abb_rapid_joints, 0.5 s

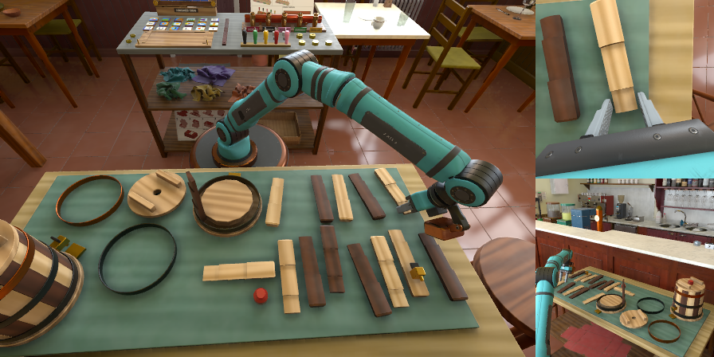R joints -61 36 62 9 100 27, 455 775 28, -29 -19 -94, -55 83 0, 45. Base. Camera 1002 485 661, -62 -18 -76, -32 95 3
MoveAbsJ [-60.7,35.7,62.3,9.0,99.6,27.3], vmax, fine, tool0;
g_MoveTo 45.0;
Set_base [0.0,0.0,0.0];

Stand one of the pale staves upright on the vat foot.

MoveAbsJ [-60.7,35.7,62.1,9.1,99.8,27.3], vmax, fine, tool0;
g_MoveTo 0.0;
Set_base [0.0,0.1,0.0];
